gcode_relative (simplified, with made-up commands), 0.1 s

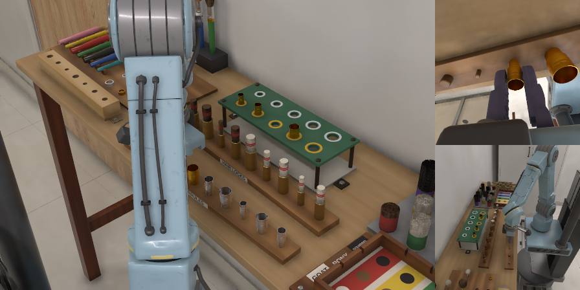R 300 321 43, 0 0 -100, -1 -100 0, 16. Base. Camera -193 -477 765, 48 64 -60, 78 -63 -5

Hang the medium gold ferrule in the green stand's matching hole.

G91 G1 X-0.1 Y0.0 Z5.5 A0.0 B0.0 C0.0 S10.1
